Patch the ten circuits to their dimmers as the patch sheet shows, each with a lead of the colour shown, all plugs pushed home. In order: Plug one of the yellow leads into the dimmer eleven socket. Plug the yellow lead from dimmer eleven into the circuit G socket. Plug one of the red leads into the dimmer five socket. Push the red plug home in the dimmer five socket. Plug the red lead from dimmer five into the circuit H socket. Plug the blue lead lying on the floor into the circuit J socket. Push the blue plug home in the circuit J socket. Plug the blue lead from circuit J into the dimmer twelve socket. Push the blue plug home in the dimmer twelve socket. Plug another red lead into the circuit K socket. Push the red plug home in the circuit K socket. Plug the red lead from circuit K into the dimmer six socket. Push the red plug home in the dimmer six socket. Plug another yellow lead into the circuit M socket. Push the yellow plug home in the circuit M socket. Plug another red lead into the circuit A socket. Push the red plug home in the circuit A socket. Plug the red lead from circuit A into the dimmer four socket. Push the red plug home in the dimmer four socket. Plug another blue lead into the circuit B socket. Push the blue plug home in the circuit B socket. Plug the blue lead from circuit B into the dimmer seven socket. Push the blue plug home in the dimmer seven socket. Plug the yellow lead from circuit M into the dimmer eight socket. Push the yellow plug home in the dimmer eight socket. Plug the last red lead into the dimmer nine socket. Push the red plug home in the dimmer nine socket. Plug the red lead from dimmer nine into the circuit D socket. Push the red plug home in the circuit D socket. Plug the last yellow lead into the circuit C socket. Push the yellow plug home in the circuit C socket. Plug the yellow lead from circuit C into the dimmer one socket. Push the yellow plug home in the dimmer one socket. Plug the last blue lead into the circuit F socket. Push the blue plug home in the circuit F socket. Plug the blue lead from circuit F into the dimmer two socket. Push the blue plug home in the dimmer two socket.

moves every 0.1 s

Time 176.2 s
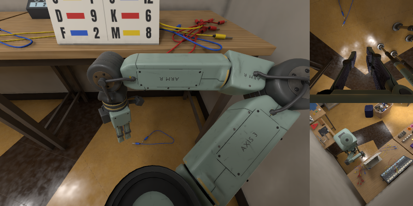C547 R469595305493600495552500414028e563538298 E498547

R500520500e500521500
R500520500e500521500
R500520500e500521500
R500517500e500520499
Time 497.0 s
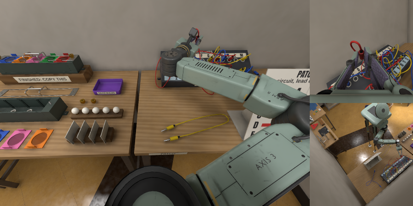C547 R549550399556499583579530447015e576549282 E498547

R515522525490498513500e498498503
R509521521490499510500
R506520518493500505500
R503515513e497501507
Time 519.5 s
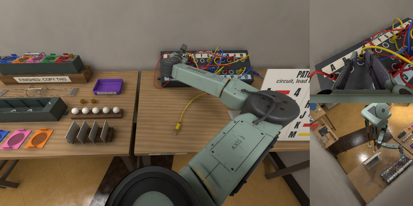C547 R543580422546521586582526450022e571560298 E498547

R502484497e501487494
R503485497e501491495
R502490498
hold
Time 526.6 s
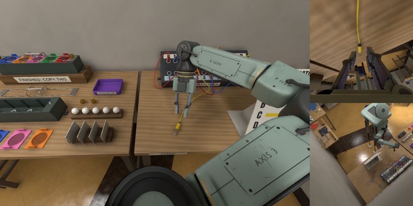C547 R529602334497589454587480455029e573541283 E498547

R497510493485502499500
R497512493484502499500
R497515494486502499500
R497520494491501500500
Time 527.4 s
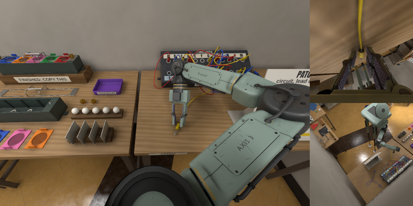C547 R526615329496575434585468459028e572550293 E498547

R500503499500500500472
hold
hold
hold
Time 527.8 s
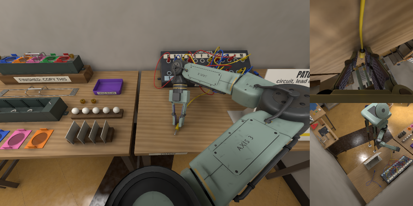C547 R526615329495575434585469458017e572551293 E498547

hold
hold
hold
hold
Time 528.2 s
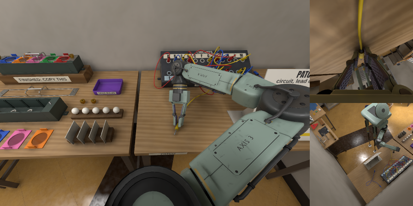C547 R526615329495575434585468459015e572551293 E498547

hold
hold
R501495500
R501488501
R500477503502501499500
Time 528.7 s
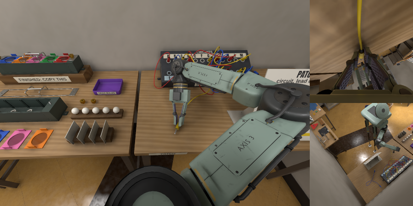C547 R526613329496575434585468459015e572549292 E498547

R499469506505501497500
R499466511511502494500
R499467515518504491500
R499473516522504488500e496474482
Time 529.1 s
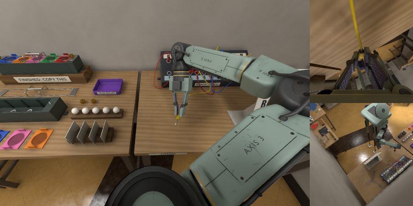C547 R526601333499583444582468452015e569537287 E498547

R499480516523504487500e501487484
R499486516523504488500e505497487
R500488516524504488500e505498488
R500489516524504488500e504500491
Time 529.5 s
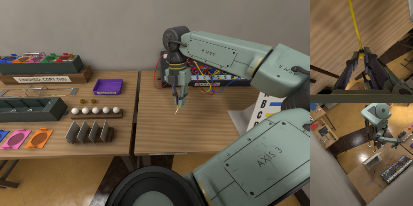C547 R526591341517596480571474435015e570534281 E498547

R499489517524504488500e503500493
R499489518524503488500e503503497
R499488520525503488500e502504501
R498487523525503489500e498497501
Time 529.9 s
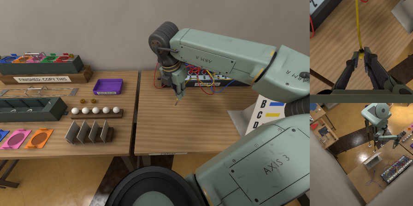C547 R526587348533594510565485425015e571535280 E498547

R497486526525503490500e497498505
R496484531525502492500e498505511
R496481537525501494500e496503511
R495478540524499495500e497507513
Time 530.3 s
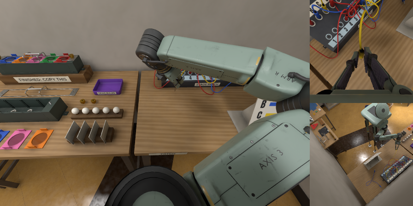C547 R524579363547576545561509421015e569535283 E498547

R493476541524497495500e500513515
R494478536524495493500e498507511
R495481530524494489500e499507509
R495485525523494488500e500513510
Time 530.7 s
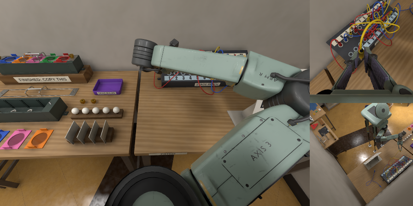C547 R522570377550554568566527430015e569539289 E498547

R496491522520495488500e500510509
R496499520515496491500e497505509
R496507518509497495500e496504510
R498511514504498497500
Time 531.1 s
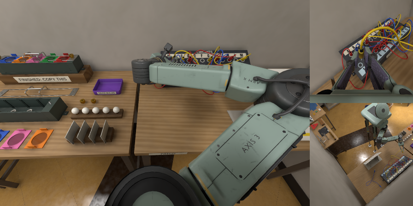C547 R520567387551526582575533443015e568542294 E498547

R499511509
R500507504500500500500
R500503502
hold
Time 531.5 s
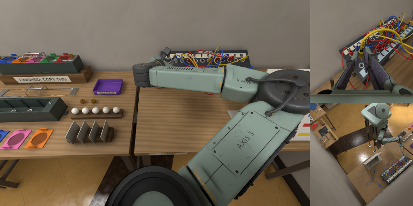C547 R520572390550524583576533444015e567543296 E498547

hold
hold
hold
R500504502
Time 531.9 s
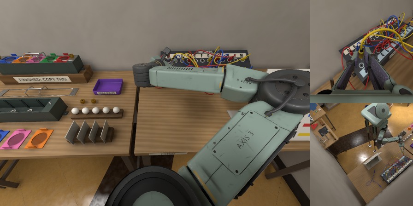C547 R520572390550524583576533444015e567544296 E498547

R500508504
R500512507501501499500
R501516510
R500520512
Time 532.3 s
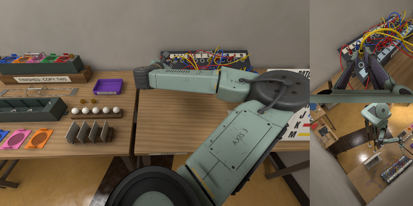C547 R520576393551523583576533444015e566546299 E498547

R500522512
R500521512
R499520511e496508509
R499515509
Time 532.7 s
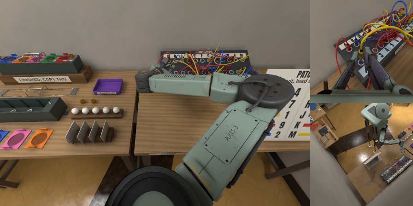C547 R520586399552523583576533444015e564551304 E498547

R500512506
R501510505
R500509505
R499510506
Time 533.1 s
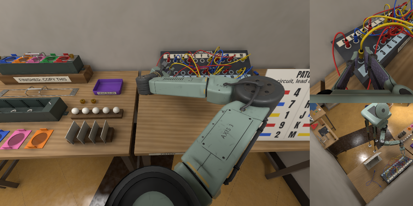C547 R520591402551523583576533444015e564554306 E498547

R500512506
R500514507
R500514506500500500500
R501511504
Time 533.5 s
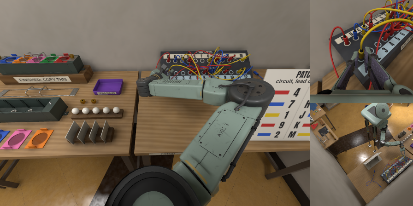C547 R520595404552522583576533444015e562558308 E498547

R501508503
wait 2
R500505502
R500503501
R500502500
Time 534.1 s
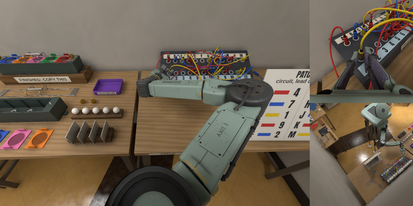C547 R520595404552521583576533444015e563558308 E498547

R500501500498499501510
R500501500499500500507
hold
hold
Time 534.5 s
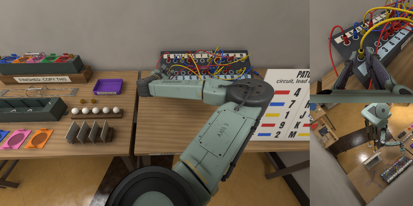C547 R520595404552522583576533444022e563557308 E498547

R501498499
R502493498
R503488498e502489494
R504485497
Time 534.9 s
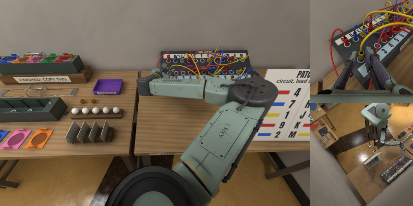C547 R521593403552522583576533444022e563555307 E498547

R504484497
R503484497
R503486498
R503491499
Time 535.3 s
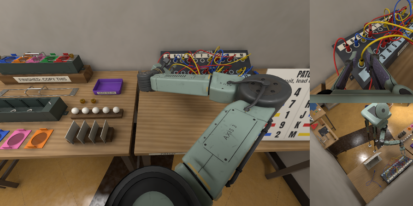C547 R522586402552522583576533444022e564551304 E498547

hold
hold
R499500500500500500488
hold
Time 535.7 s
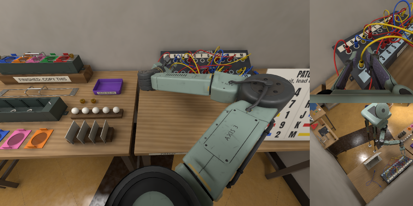C547 R523585402552522583576533444021e565551303 E498547

R500500500
hold
hold
R500503501
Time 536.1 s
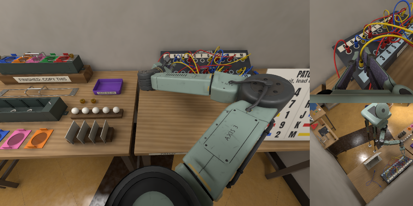C547 R523585402552522583576533444010e565551303 E498547

R500507503
R500510505
R500512506
R500515506
